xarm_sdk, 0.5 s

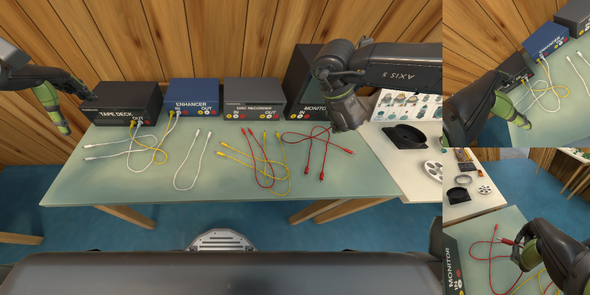R 437 -357 984, 36 -22 -91, -74 -66 -14, 0, tips 17 37 107, 19 52 108, 6 45 64, -10 42 57, -22 42 52. L 381 342 1077, 0 0 -100, -100 0 0, 96, tips 15 12 123, 21 -106 124, 4 -106 125, -13 -107 122, -28 -104 102. Base. Head 0 54. Camera 95 1 1327, 59 0 -81, 0 -100 0
right.set_servo_cartesian([437.4, -356.7, 984.1, -171.3, -23.7, -51.9])
right.set_gripper_position(0)
right.move_thumb(17.1, 36.6, 106.7)
right.move_index(19.0, 52.4, 108.1)
right.move_middle(6.2, 44.8, 63.8)
right.move_ring(-9.8, 42.4, 57.1)
right.move_little(-21.6, 41.5, 52.1)
left.set_servo_cartesian([380.9, 341.5, 1077.3, -179.8, 0.2, -90.0])
left.set_gripper_position(850)
left.move_thumb(15.0, 12.0, 123.1)
left.move_index(21.1, -105.7, 124.2)
left.move_middle(4.0, -106.2, 125.3)
left.move_ring(-12.6, -106.9, 121.5)
left.move_little(-28.1, -104.4, 102.2)
base.move(0.0, 0.0, 0.0)
head.move(0.0, 53.9)

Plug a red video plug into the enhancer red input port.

right.set_servo_cartesian([442.2, -335.4, 1037.6, -170.0, -25.4, -31.2])
right.set_gripper_position(4)
right.move_thumb(18.1, 41.6, 104.0)
right.move_index(19.7, 48.4, 106.0)
right.move_middle(6.1, 44.9, 63.8)
right.move_ring(-9.9, 42.6, 57.8)
right.move_little(-21.3, 41.5, 52.5)
left.set_servo_cartesian([380.7, 341.2, 1077.6, -179.7, 0.3, -90.0])
head.move(-0.1, 53.9)
